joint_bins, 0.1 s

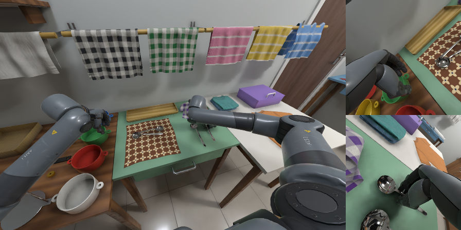R joints 49 68 -63 103 53 -104 136, 559 -382 797, -1 2 -100, -4 -100 -2, 9, tips 17 32 124, 24 58 125, 6 56 125, -13 40 67. L joints 36 48 -28 117 41 -85 40, 601 173 915, 1 0 -100, -98 18 -1, 34, tips 16 -22 123, 26 -72 125, 6 -72 125, -13 -40 67. Torso joints 556. Base. Head -17 40. Camera 131 -25 1320, 73 -23 -64, -30 -95 0

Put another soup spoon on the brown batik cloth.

128 128 128 128 128 128 128 0 128 130 128 128 126 127 128 127 127 128 128 128 128 128 128 128 128 128 128 90 128 128 128 128 128 128 128 128 128 128 128 128 128 128 128 128 128 128
